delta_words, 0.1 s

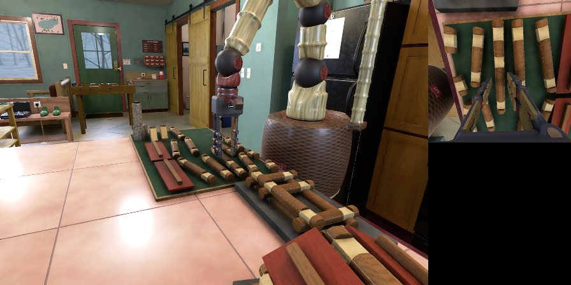R 43 276 798, 0 100 0, -93 0 -37, 39. Camera 331, 0 30 95, 100 -1 0

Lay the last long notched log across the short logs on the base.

R left 1 down 17 cw 1 close 39
